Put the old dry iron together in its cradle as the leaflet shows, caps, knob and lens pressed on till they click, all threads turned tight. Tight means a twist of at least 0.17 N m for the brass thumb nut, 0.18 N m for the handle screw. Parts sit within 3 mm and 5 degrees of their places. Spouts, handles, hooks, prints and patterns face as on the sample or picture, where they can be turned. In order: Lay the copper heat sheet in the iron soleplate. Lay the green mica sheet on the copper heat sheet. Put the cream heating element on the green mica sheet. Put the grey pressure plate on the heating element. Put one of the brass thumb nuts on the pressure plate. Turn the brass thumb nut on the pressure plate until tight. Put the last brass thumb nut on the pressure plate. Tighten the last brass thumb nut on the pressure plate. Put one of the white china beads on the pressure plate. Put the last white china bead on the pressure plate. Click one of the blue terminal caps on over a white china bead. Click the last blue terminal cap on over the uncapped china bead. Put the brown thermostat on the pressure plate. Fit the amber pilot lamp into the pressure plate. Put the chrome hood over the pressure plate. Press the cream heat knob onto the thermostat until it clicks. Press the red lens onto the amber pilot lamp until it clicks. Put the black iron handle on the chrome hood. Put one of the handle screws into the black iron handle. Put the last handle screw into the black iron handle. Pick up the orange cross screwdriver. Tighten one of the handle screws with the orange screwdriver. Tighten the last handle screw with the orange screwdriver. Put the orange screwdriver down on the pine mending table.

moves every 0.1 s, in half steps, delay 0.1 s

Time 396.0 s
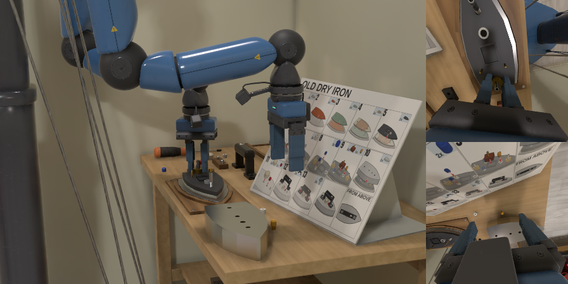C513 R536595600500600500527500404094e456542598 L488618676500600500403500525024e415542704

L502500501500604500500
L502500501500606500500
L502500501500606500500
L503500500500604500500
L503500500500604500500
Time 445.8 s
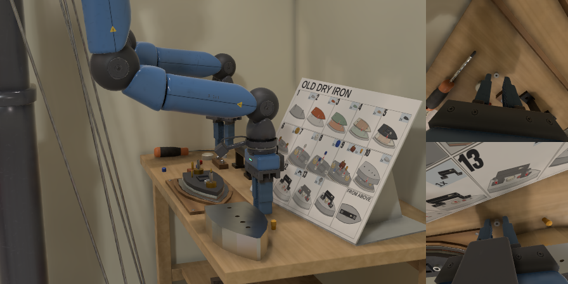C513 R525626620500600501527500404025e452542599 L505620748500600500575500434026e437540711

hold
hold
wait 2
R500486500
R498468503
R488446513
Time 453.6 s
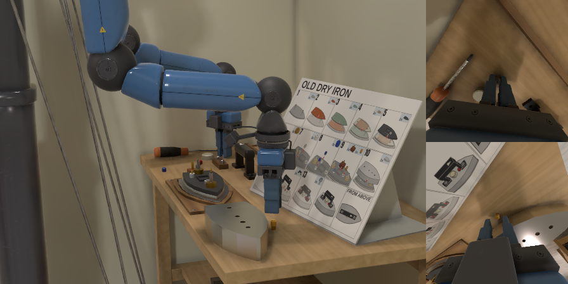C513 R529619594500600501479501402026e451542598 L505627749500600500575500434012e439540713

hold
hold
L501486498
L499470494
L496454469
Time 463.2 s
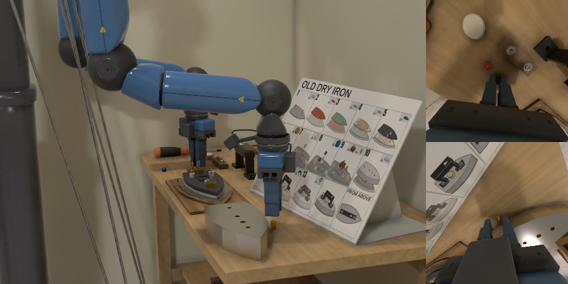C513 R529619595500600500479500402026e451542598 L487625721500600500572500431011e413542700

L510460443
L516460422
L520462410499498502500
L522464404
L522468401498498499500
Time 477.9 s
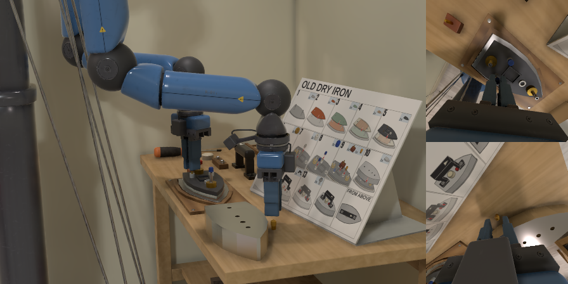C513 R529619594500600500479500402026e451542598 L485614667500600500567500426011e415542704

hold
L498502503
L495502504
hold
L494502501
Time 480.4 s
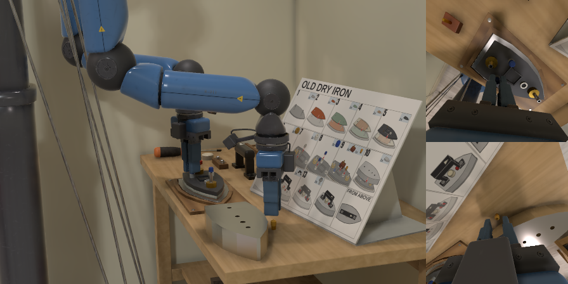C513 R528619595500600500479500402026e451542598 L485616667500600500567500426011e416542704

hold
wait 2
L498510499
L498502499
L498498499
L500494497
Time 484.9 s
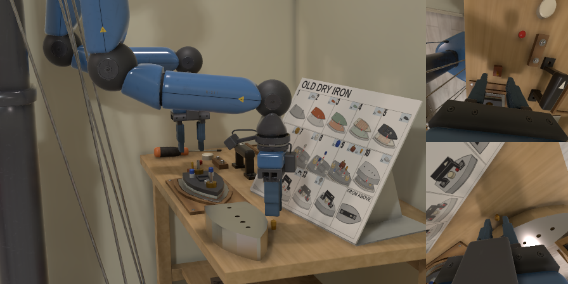C513 R529619594500600500479500402026e451542598 L483614703500600500596500528042e405541701

L501516498
hold
hold
hold
hold
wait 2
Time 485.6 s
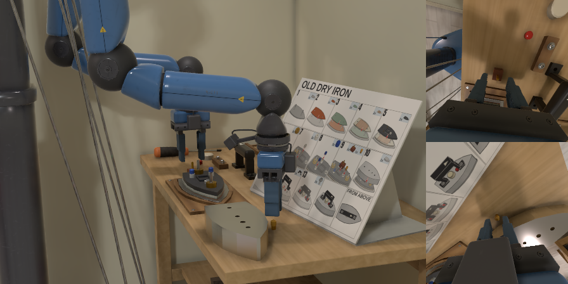C513 R529619594500600500479500402026e451542598 L483617703500600500596500529042e405541701

hold
hold
L501500498
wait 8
L500506500
L500516500500502500500
L500528500
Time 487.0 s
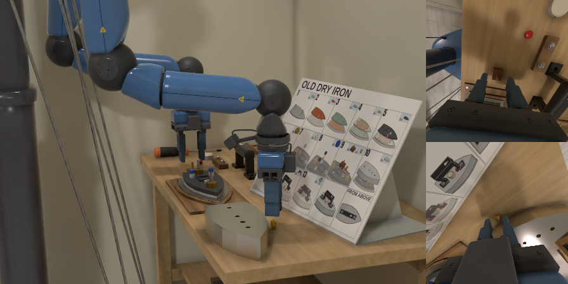C513 R529619594500600500479500402026e451542598 L483618703500600500596500529042e406541701

L500536500500502500500
L499532502
L500522500500502500500
L500510500
hold
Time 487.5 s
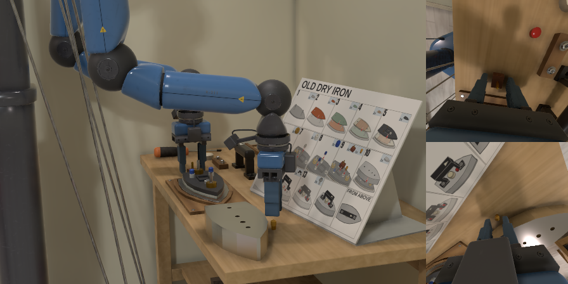C513 R529619594500600500479500402026e451542598 L483626703500600500596500527042e408542701

hold
L500498500500500500460
L500500500500500500460
L500500500500500500460
hold
L500498500500500500465
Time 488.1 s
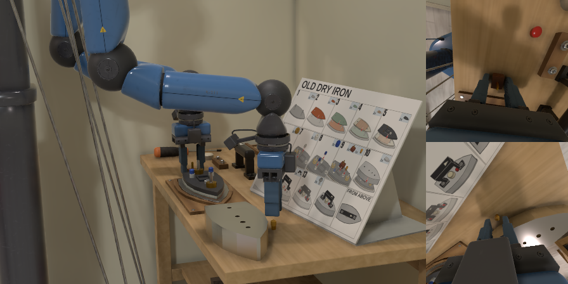C513 R529619594500600500479500402026e451542598 L484626703500600500596500527024e408542701

hold
hold
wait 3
L500488500
L500472497
L503450490
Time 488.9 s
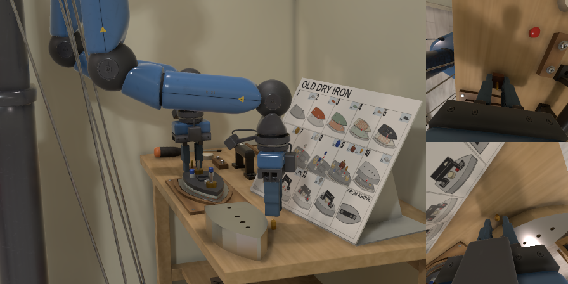C513 R529619594500600500479500402026e451542598 L483624703500600500596500527023e407542701

L505432476
L508432453
L513442430
L519456414500502500500
L521472406
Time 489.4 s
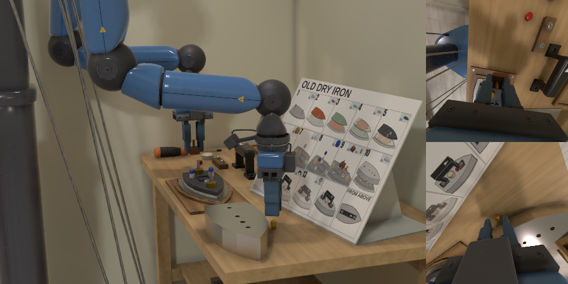C513 R529619594500600500479500402026e451542598 L486607688500600501596500527023e408542704

L523484402
L521492403499502502500
L519506412
L514520428
L508526456
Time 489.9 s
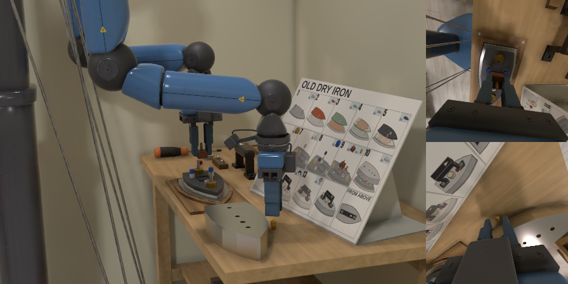C513 R529619594500600500479500402026e451542598 L491606666500600501597500525023e419542702

L502526484
L501516498
hold
hold
hold
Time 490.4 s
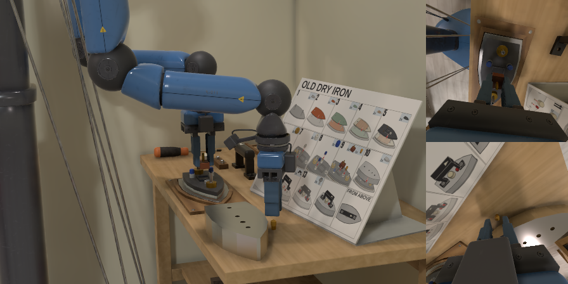C513 R529619595500600500479500402026e451542598 L492610662500600500597500525023e423542700

hold
hold
hold
L500500500
L500504500
L500514500
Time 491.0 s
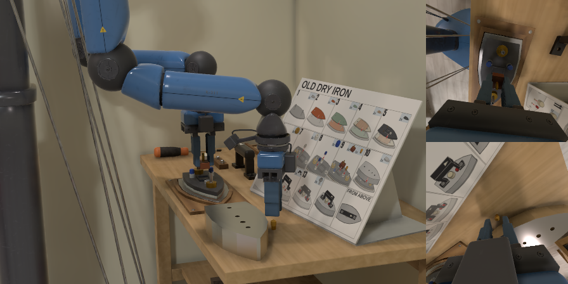C513 R529619594500600500479500402026e451542598 L492610662500600500597500525023e423542700

L499524502500498500500
L499524502
L500518500
L500510500
L500506500
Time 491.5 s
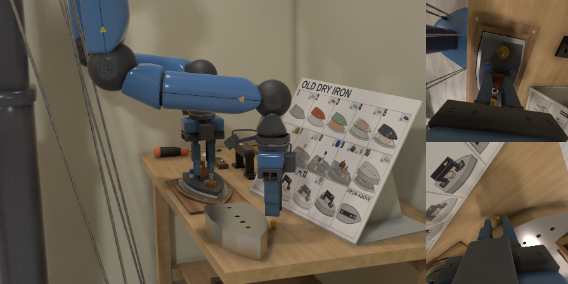C513 R529619594500600500479500402026e451542598 L492616662500600500596500526023e423542700

L500506500
L500506500
L500508500
hold
hold
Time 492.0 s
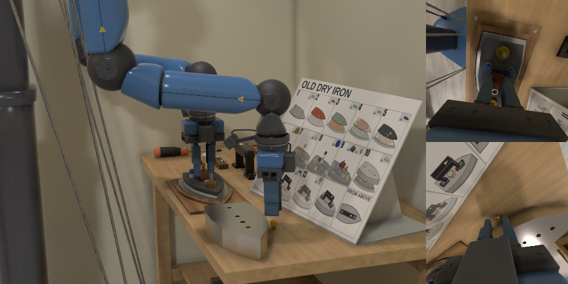C513 R529619595500600500479500402026e451542598 L492616662500600500596500526023e424542700

L500504500
L503502500
hold
L503502502
hold
L499498502
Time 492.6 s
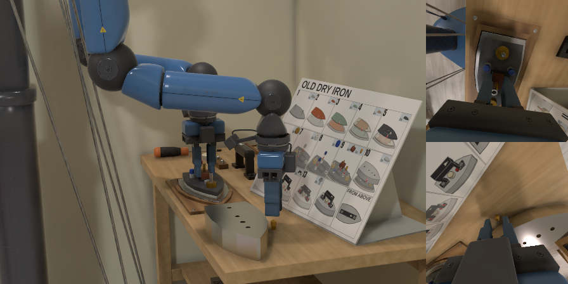C513 R529619594500600500479500402026e451543598 L492617662500600500596500526023e424542700

L499498502
L497498500
hold
L498500499
L500500497
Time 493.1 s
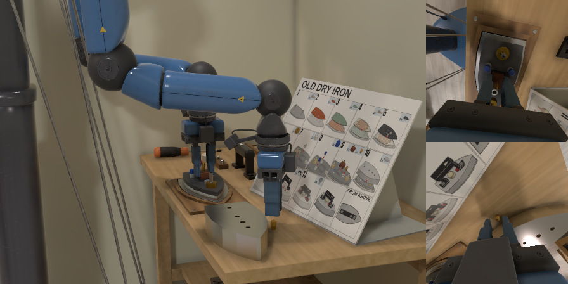C513 R529619594500600500479500402026e451542598 L492616662500600500596500526023e423542700

L502500497
L500502500
L500504500
L499504502
hold
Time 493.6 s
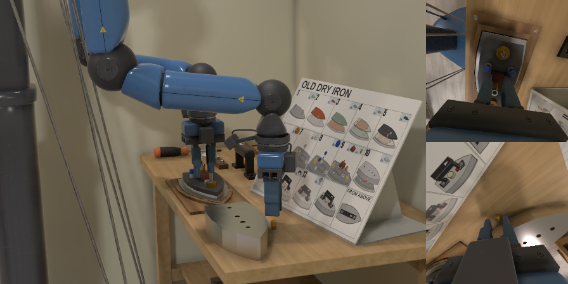C513 R529619594500600500479500402026e451542598 L492617662500600500596500526023e424542700

hold
hold
L500500500500500500514
hold
hold
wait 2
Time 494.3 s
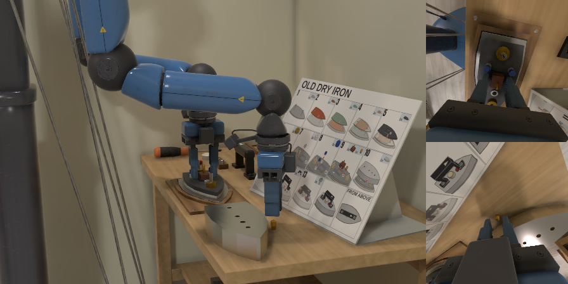C513 R529619594500600500479500402026e451542598 L492617662500600500596500526037e423542700

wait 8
R500504500 L500486500
R500510500 L499472504
R500518500 L500462527
R500524500 L500460553
R499520502 L501472578500498500500
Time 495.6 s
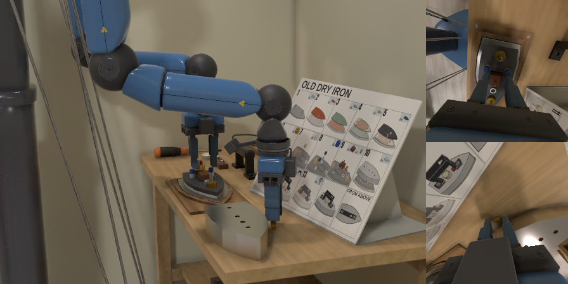C513 R529623594500600500479500402026e452542598 L492610668500600500596500526037e420542702

R499514502 L499488597500496500500
L499498604500494500500
R500500500500500500474 L499504604501496498509
L499510604503496500500
L500510603502496501500
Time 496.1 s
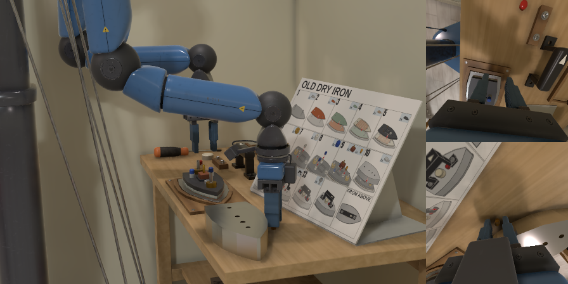C513 R529625595500600500479500402025e452542598 L492609693500600499595500530037e413542703

L500510603502496501500
L501512606503496500500
L501512606501496498500
L501512606501496498500
L501514606503496500500
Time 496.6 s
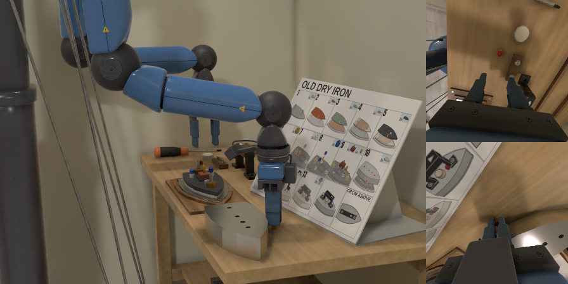C513 R529624595500600500479500402011e452542598 L492612722500600499594500533046e415542701

L503516602503496500500
L504522591
L505526574502498501500
L504526541
L503522512
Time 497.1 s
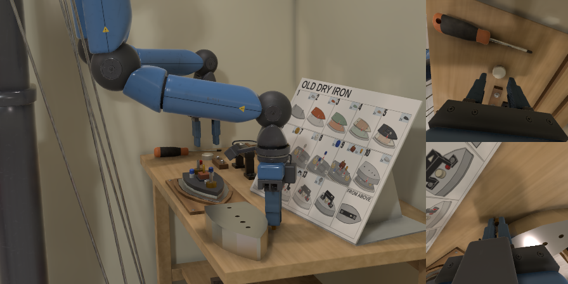C513 R529624595500600500479500402011e452542598 L493618746500600499593500536046e426542706

R498500499 L502512501
L501502498
hold
hold
R500486500
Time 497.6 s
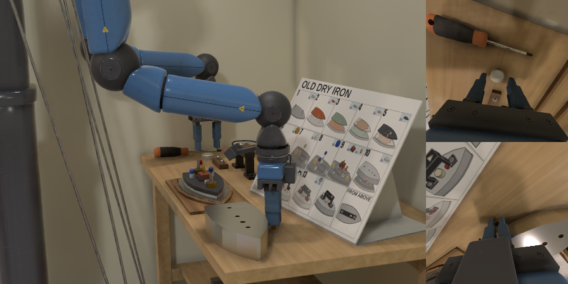C513 R529624594500600500479500402011e452542598 L493620746500600500593500536046e427542706

R498468503500502500500
R491446516500512500500 L500500500
R480432533500522500500
R469436554500530500500
R458448573500536500500
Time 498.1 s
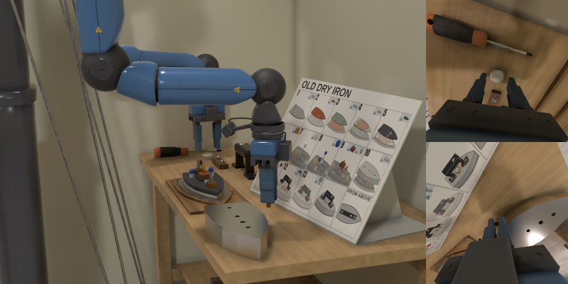C513 R525610602501600500464500407011e445542598 L493620746500600500593500536046e427542706

R452462584500538503500
R449474587502538501500
R449484587502538501500
R448488589502538501500
R449490592502538501500
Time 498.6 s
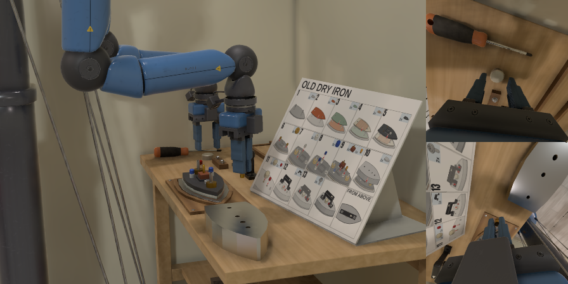C513 R513603623500600499436500423011e438542594 L493620746500600500593500536046e427542706

R449492592502538501500
R449496592502540501500
R450500590503538500500
R454514581503532500500
R460526567502526501500
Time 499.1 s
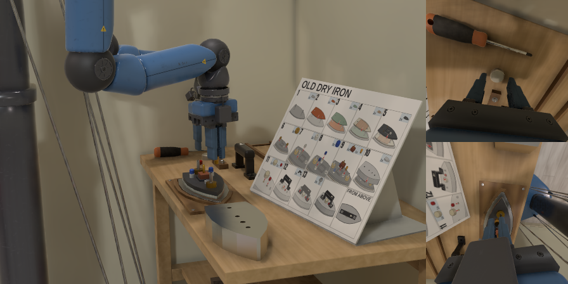C513 R499602647501600500414500450011e441542591 L493620746500600500593500536046e427542706

R476532539502516501500
R493530512
R500518500
hold
hold
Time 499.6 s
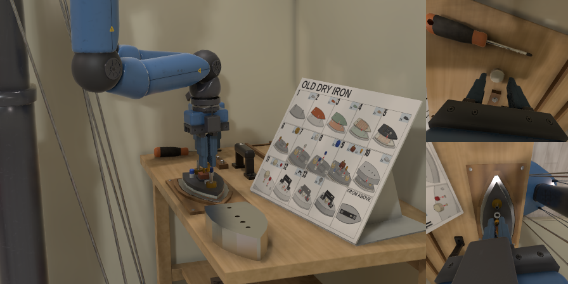C513 R495609654500600500409500458011e444542592 L493620746500600500593500536046e427542706

hold
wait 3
R500512500
R500524500
R500522500
R500516500
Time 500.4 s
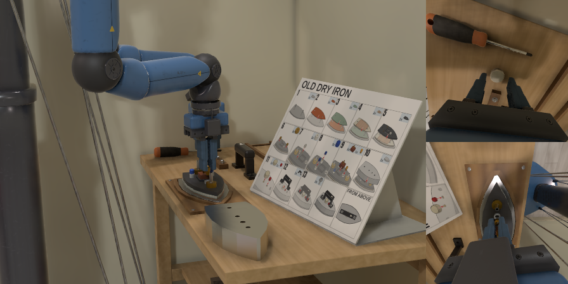C513 R495612654500600500409500458011e444542593 L493620746500600500593500536046e427542706

R500512500
R500508500
R500506500
R500506500
hold
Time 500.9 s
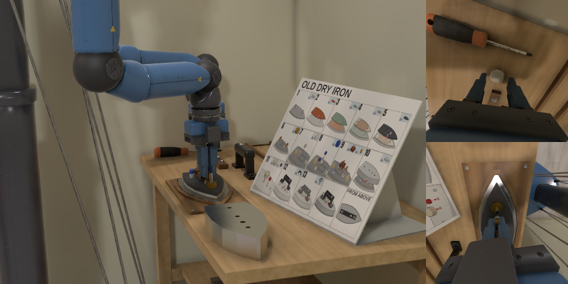C513 R495615654500600500409500458011e444542593 L493620746500600500593500536046e427542706

hold
R500506500
R500510500
R500512500
R500512500
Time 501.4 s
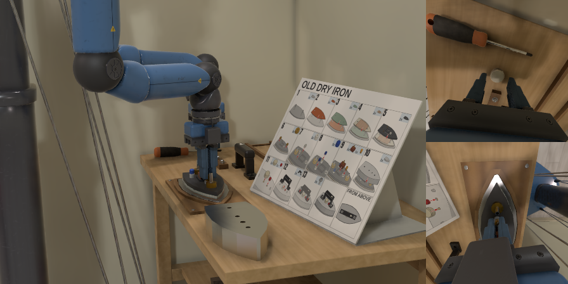C513 R495616654500600500409500458011e445542593 L493620746500600500593500536046e427542706

R500512500
hold
hold
R500506500
R500502500499500502511
R500500500
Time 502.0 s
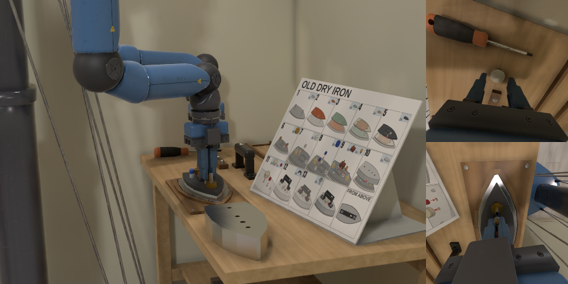C513 R495616654500600500409500458011e445542593 L493620746500600500593500536046e427542706

hold
hold
hold
hold
hold
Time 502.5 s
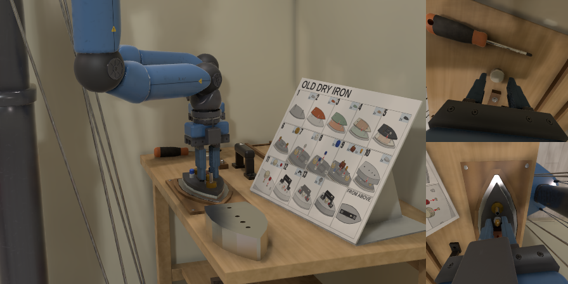C513 R495616654500600500409500458022e445542594 L493620746500600500593500536046e427542706

hold
hold
hold
R498500499
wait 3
R500486500
R501470496
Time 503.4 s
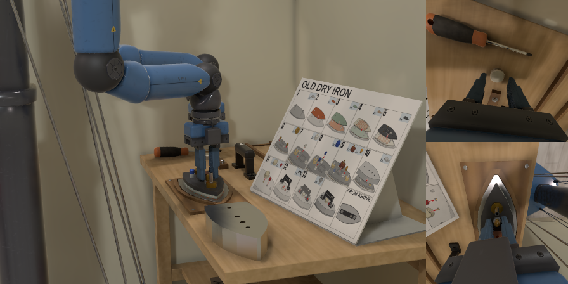C513 R495615654500600500409500458022e445542593 L493620746500600500593500536046e427542706

R505460474500502500500
R512456447
R517466420500504500500
R522480404500506500500
R523492397498506499500
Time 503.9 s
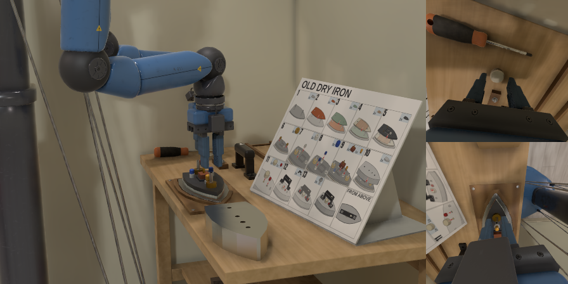C513 R498606638499600500408500461022e436541588 L493620746500600500593500536046e427542706

R524500395498506499540
R525504396498506499540
R525504396498506499540
R525504396498506499540
R524506395498504499540
